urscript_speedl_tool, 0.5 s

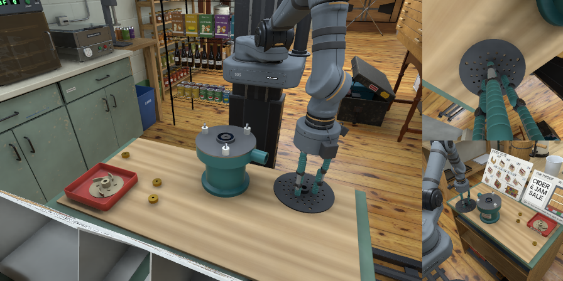R 251 486 536, 0 100 0, -92 0 39, 41. Base. Camera 1334, -1 52 85, 100 2 0

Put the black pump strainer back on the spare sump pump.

speedl(in_tool([0.000, 0.000, 0.000, 0.00, 0.00, 0.00]), a=5)
rq_move(214)
set_base([0.000, 0.000, 0.000])
